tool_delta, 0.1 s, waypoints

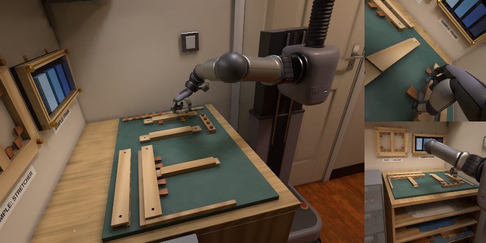R -32 393 821, -2 99 -11, -98 -4 -17, 16, tips 14 20 90, 14 59 91, 5 36 62, -8 34 55. Base. Camera 449, -4 46 88, 100 8 0

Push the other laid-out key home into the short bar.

R500501498500500500501t500500500i500500500m500500500r500500500
